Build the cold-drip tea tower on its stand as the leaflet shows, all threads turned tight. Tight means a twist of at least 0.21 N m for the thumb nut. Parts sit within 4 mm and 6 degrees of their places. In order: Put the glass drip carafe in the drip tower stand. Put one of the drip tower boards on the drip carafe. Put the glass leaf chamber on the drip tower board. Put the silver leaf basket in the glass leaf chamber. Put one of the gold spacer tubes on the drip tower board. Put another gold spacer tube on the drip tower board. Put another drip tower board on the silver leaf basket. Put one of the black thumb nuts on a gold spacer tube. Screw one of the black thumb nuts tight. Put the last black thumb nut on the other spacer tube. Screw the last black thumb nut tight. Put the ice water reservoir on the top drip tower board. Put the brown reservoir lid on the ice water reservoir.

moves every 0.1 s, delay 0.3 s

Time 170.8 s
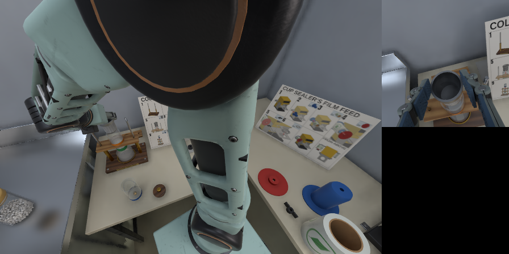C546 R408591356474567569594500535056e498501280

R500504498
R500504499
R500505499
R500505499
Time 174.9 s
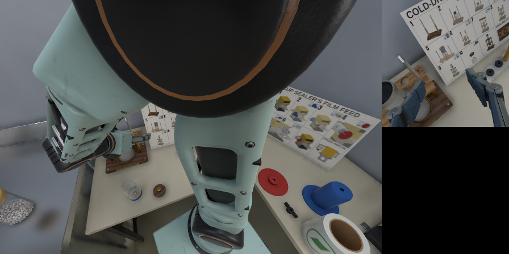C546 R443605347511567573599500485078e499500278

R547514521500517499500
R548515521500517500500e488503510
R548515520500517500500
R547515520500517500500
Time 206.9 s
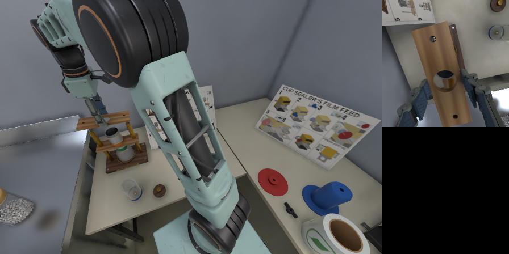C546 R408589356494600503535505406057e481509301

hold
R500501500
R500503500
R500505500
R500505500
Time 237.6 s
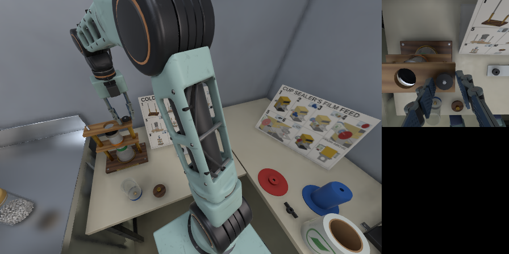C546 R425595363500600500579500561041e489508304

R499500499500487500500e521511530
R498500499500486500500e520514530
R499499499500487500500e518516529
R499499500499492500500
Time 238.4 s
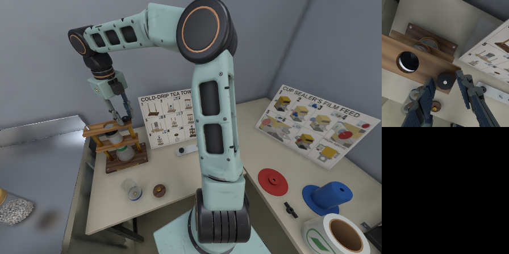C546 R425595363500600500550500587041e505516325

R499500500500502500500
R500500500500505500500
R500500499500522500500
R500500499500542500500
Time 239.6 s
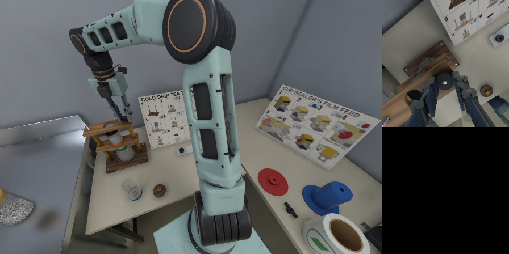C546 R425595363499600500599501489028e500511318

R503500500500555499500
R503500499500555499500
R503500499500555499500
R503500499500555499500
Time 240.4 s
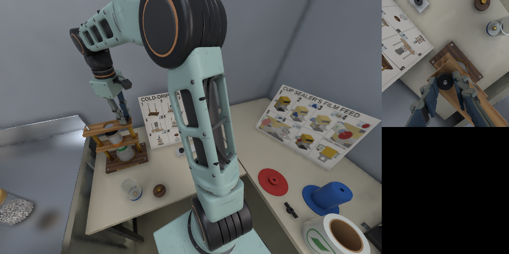C546 R425595363499600500478500402028e494509310

R503500498500555499500
R503500497500554499500
R502500497500555499500
R502500497500556499490
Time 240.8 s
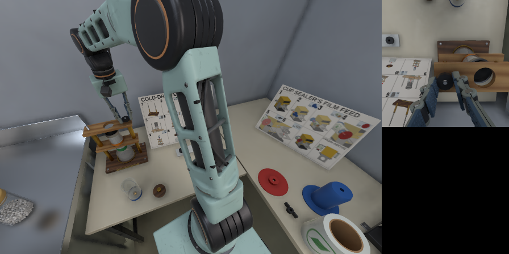C546 R425595364499600500413499451028e493508308

R502500497500556500500
R501500497499555500500
R501500497499554500500
R501500498500555500500
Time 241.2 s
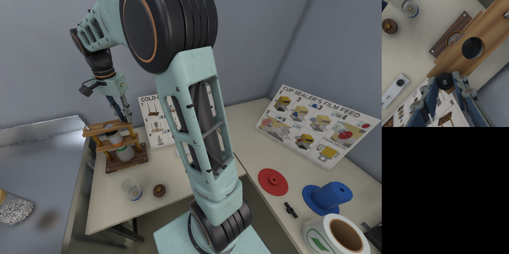C546 R425595364500600501405499531028e490508305

R501500498500555500500
R500500498500556500500
R500500498500556500500
R500500499500554500500
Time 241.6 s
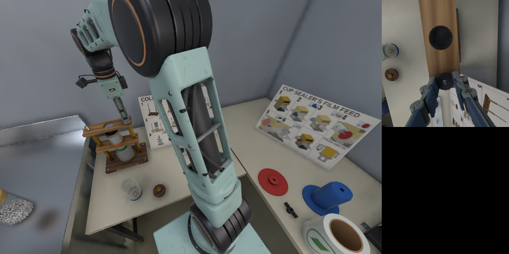C546 R425595363499600500459499591028e488508303

R500500499500540500500
R500500499500524500500
R501500500500515500500
R501501500499513499500e489501492
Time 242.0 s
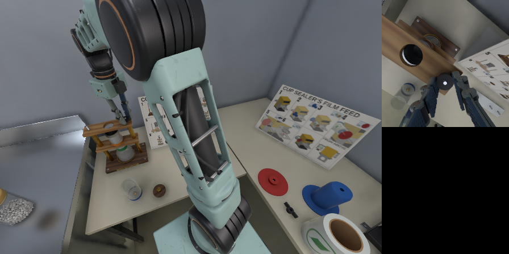C546 R425595363500600500540500592028e486508301

R501501500499513499500e479503484
R501501500499513500500e474505479
R501501500500513500500e472507478
R502501500500513499500e471509479
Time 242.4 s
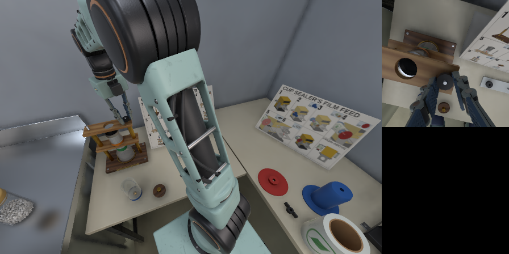C546 R425595363500600500565500576028e484508299

R501500500500511499500e476509483
hold
hold
hold
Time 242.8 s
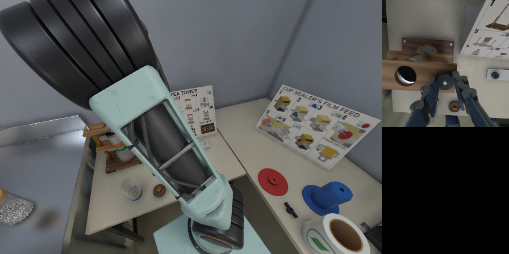C546 R425595363499600500579501562028e472511290

R501500500500498500513
R501500500500492500500
R501500500500474499500
R500500500500455500500
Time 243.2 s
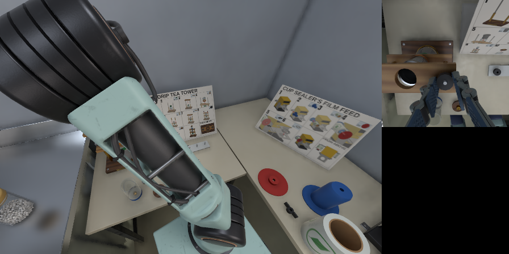C546 R425595363500600500582500558028e469512288

R500500501500446500500
R501500500500444500500
R499500500500444500500
R500500500500445501500
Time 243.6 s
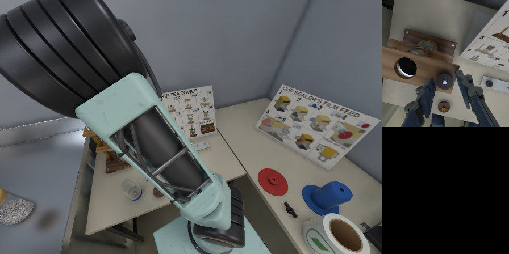C546 R425595363500600500555500584041e472511290

R500499500500445501500
R500499500500444500500
R500500500500445500500e504499503
R500501500500445500500
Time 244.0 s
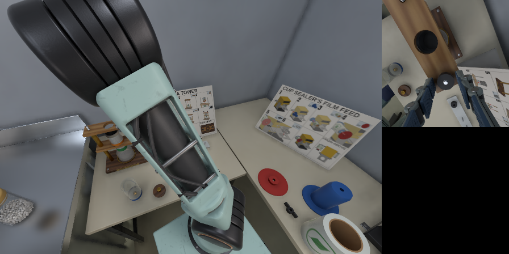C546 R425595363500600500475500597041e476510293

R500500499499445500500
R500500500499446500500
R500500501500445501500
R500500500500445501500
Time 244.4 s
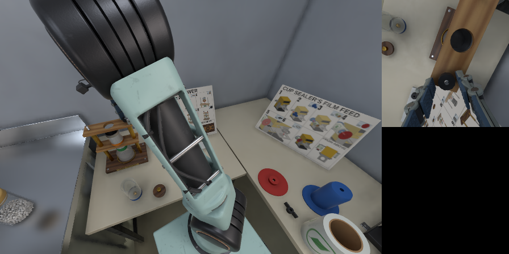C546 R425595363500600500411500545041e478509295

R500500500500445500500
R499500500500445500500
R500500500500445500500
R500500500500444500500
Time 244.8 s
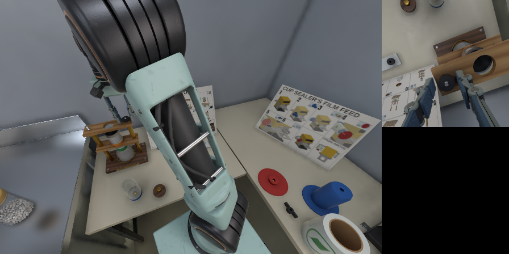C546 R425595363500600500406500465041e481508297

R500500500500445500500
R500500500500445500500
R500500500500445500500
R500500500500445500500
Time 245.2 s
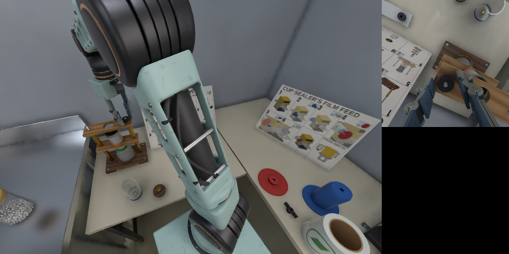C546 R425595363500600500464500407041e484508299

R500499500500444500500
R500500500500445500500e502500502
R500500500499445500500
R500500500499446500500
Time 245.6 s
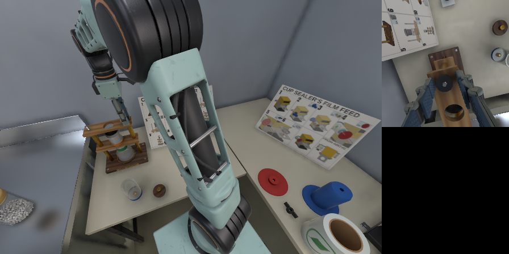C546 R425595363500600500545500411041e486508301

R500500500500446500500
R500500500500445500500
R500500500500445500500
R500500500500447500500
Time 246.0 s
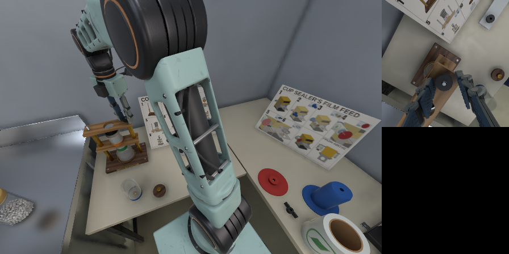C546 R425595363500600500596500472041e487508303

R500500499500463500500
R500501500499478500500e507501508
R500502500499485500500e516503518
R500501500500487500500e522506525
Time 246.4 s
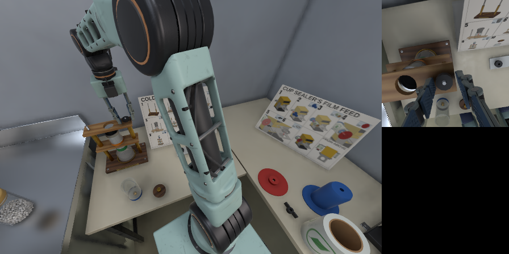C546 R425595363500600500586500552041e489508305

R500500500500488500500e523508527
R499500500500487500500e522511529
R499500500500486500500e521513529
R499499499500487500500e519516529
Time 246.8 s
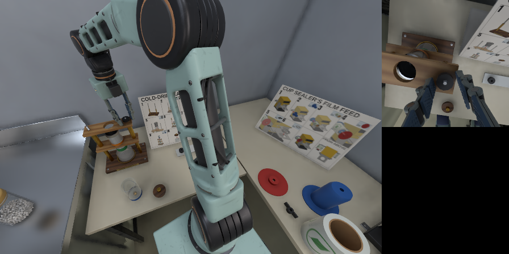C546 R425596363500600500568500574041e495509311

R499499500500491501500
R499499500e505505508
hold
hold
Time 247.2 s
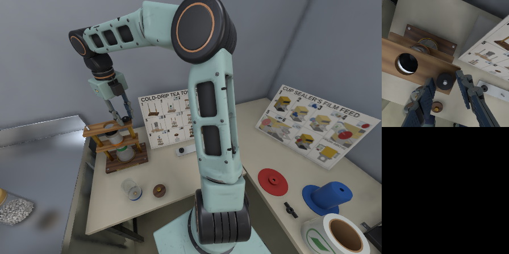C546 R425595363501600501552499585041e504515324

R500501500499502500479
R500501500500508500500
R500500500500526500500
R500500499500545500500
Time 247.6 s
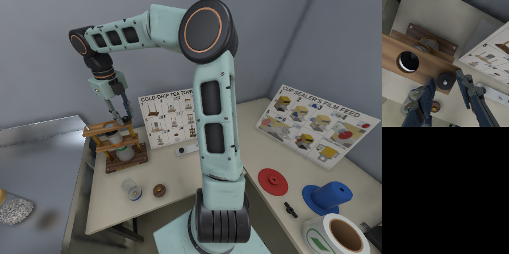C546 R425595363500600501549500587041e506516326

R500500499500554500500
R500500500500555500500
R501499500500556500500
R501499500501555500500
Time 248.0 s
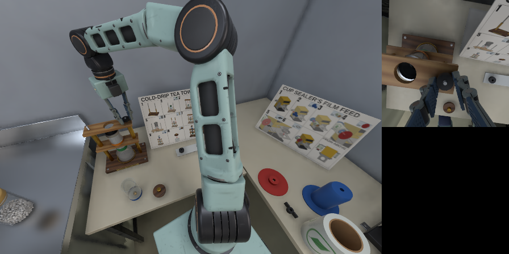C546 R425595363500600500578500562028e504514323

R501499500501554499500
R502499500500555499500
R502499500500555500500
R502499500500556499500
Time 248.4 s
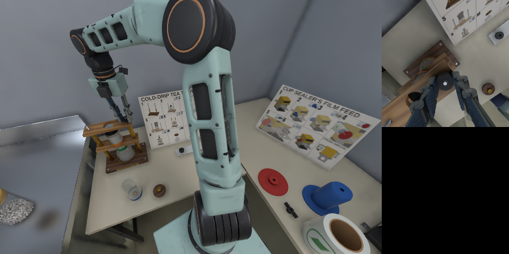C546 R425595363499600500599501484028e500511318

R503499500500555499500
R503499499500555499500
R503499499500555499500
R503499499500555499500
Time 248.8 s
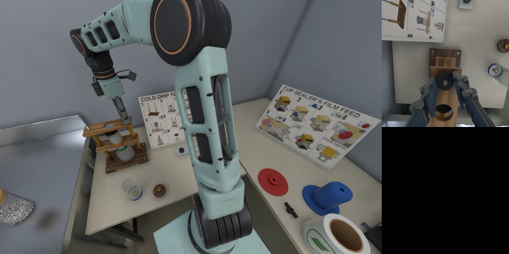C546 R425595363499600500554500416028e497510313

R503499499500555499500
R503499498500556499500
R503499498500556499500
R503499498500555499500e497499496
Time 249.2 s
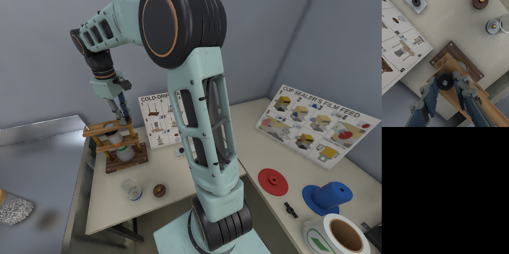C546 R425595363499600500475500403028e494509310

R503499498500555499500
R503499497500555499500
R502499497500554499500
R502499497499554499500
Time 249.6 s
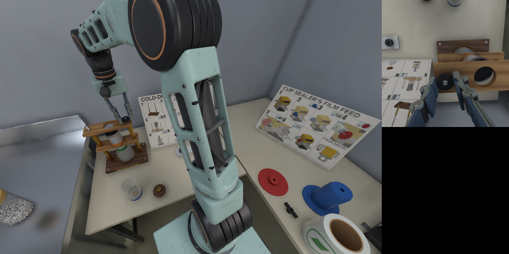C546 R425595364499600500411499455028e492508307

R502499497499555500500
R501499497500555500500
R501499498500555499500
R501499498500554500500
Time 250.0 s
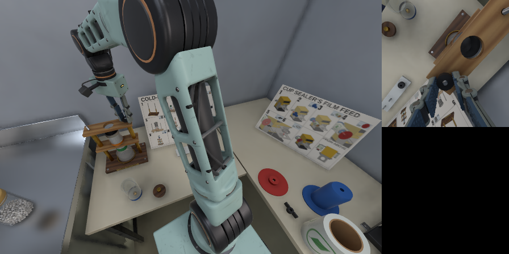C546 R425596364499600501407499536028e490508305

R501499498500556500500
R501499498500553500500
R501500500500479500500
R500500500
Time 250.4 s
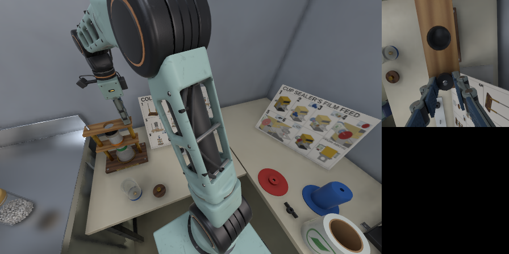C546 R425596363500600500463499593028e488508303

hold
hold
hold
R500500500500502500500
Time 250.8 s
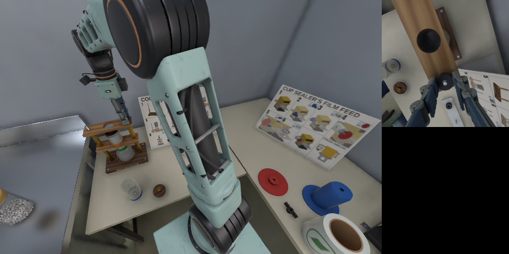C546 R425596364499600501469499595028e488508303

R500500500500505500500
R500500500500510500500
R500500500500516500500
R500500500500518500500
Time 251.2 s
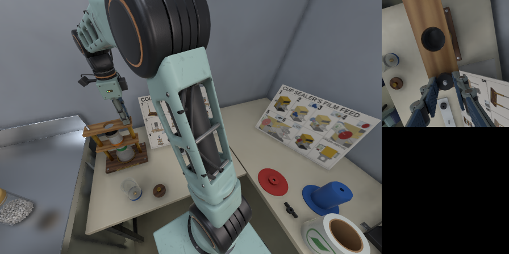C546 R425596364499600501466499594028e488508303

R500500500500518500500
R500500500500518500500
R500500500500518500500
R500500500500511500500
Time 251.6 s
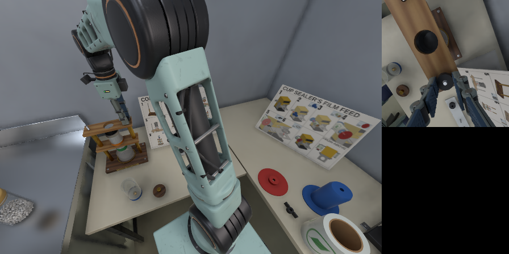C546 R425596364499600501486499599028e487508303

hold
R500500500500502500500
hold
hold
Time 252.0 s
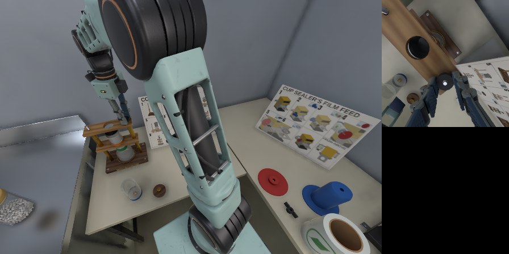C546 R425596363499600500507500600028e487508302

R500500500500501500528
hold
hold
hold
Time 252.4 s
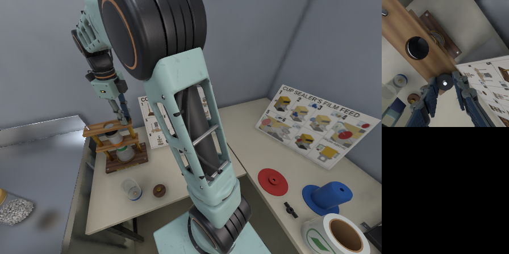C546 R425596363500600500508500600028e487508302

hold
hold
R501498500500499500500
R503490500500495500500
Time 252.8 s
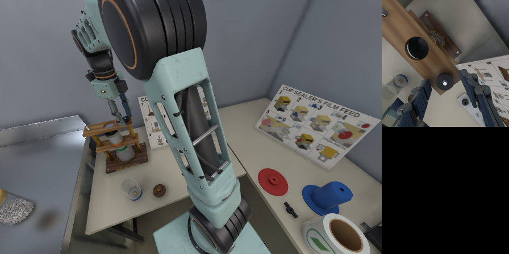C546 R425596363500600500509500600056e487508302

R508484501500488500500
R519494501500474500500
R529509501500460500500
R534517501499453500500
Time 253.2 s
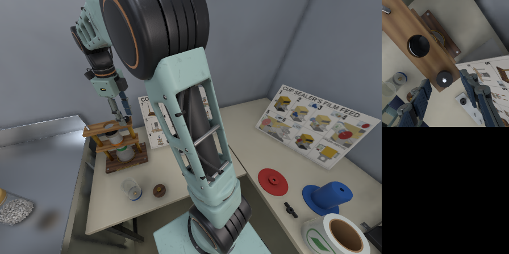C546 R426593364499600501504499600056e487507302

R534520500499450500500
R535522501500450500500
R534522501500451500500
R534522500500451499500
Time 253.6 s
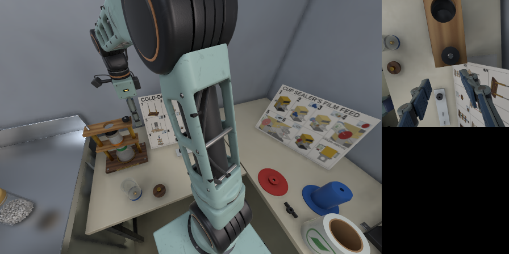C546 R439597364499600500446500584056e494505299

R535522501500450499500
R535522501500449500500
R534522501499451500500
R534523500500450499500
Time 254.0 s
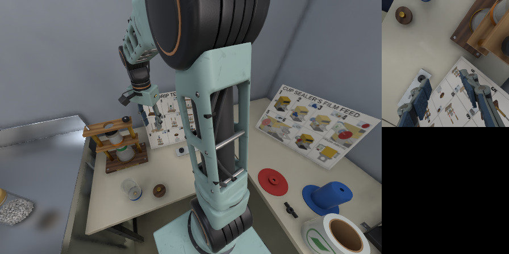C546 R454607365500600500403500524056e500503297

R533523500500450500500
R530524500500449500500
R526526501500450500500
R520530501500450499500
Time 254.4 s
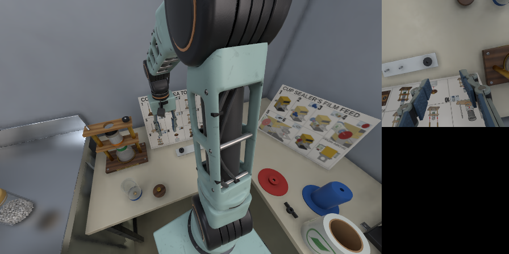C546 R469617365500600500413500451056e504503297

R515533500500450499500
R510535500500451500500e507508523
R506534500500454500500
R503528500500463500500
